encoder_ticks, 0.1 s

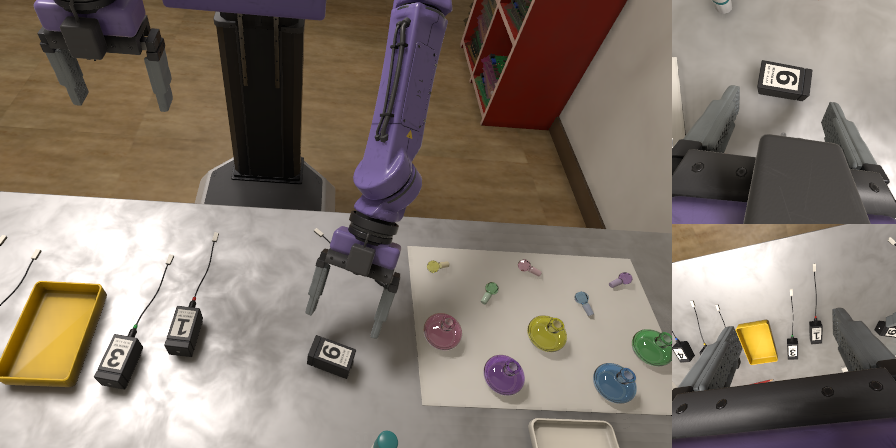R joints 141 -6 23 61 19 -97 53, 582 -80 301, 0 0 -100, 0 100 0, 94. L joints 113 12 14 66 20 -11 -43, 751 220 66, 65 -22 -73, -32 -95 0, 88. Torso joints 712. Camera 1052 163 682, -60 6 -80, -2 100 8
3655,1984,2308,2744,2269,943,2646,94,3333,2182,2203,2794,2272,1921,1561,88,712

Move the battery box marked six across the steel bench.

3654,1984,2308,2742,2269,942,2646,94,3293,2170,2207,2738,2277,1905,1569,86,711
